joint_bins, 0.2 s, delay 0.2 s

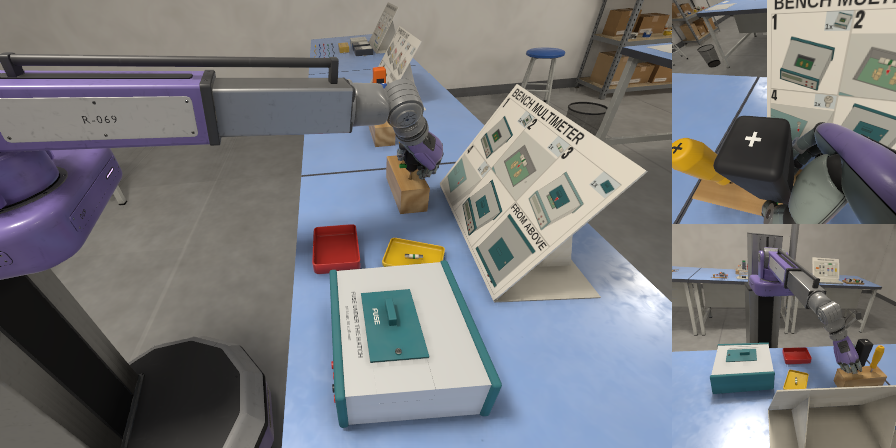R joints 0 83 200 26 -57 24, 810 108 125, -12 65 -75, 90 -25 -35, 40, tips 15 19 122, 22 77 123, 4 71 123, -13 70 119, -28 71 107. Torso joints 653. Camera 485 -587 517, 13 78 -61, 97 -22 -7

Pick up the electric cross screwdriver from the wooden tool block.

123 133 115 112 144 113 161 128 127 128 127 127 128 128 133 128 128 131 128 128 132 126 128
